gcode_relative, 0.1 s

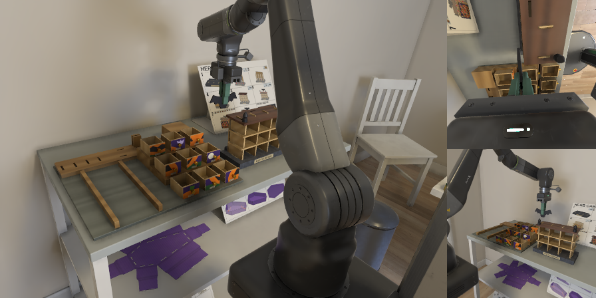R 612 -203 222, 0 1 -100, -100 0 0, 5. Base. Camera -162 448 547, 68 -58 -45, -62 -78 7

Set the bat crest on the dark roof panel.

G91 G1 X-5.0 Y-23.2 Z-0.6 A0.0 B0.0 C0.0 S0.0
